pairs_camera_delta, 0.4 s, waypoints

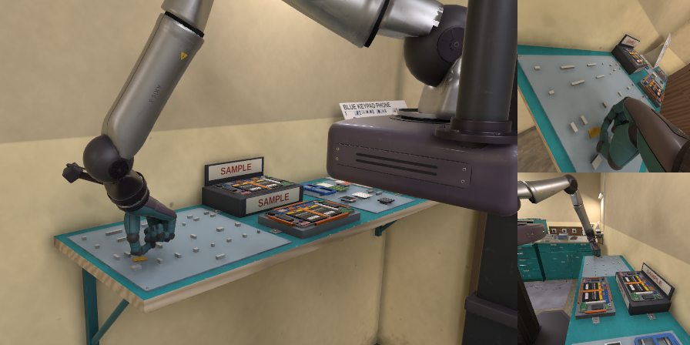R -214 157 883, -3 98 21, 36 -19 91, 0, tips 17 39 106, 19 51 107, 7 44 68, -9 41 60, -21 40 55. Base. Camera 355, 3 -98 -21

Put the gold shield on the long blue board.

position x=-1 y=-3 z=+0 rotation rx=+0.2 ry=-9.9 rz=-2.3 grip=+1 thumb thumb_x=+0 thumb_y=-7 thumb_z=+2 index index_x=-2 index_y=+10 index_z=+1 middle middle_x=-1 middle_y=+0 middle_z=+2 ring ring_x=+0 ring_y=+0 ring_z=+2 little little_x=+1 little_y=-1 little_z=+3 | base forward=+0 left=+0 turn_left=+0.0
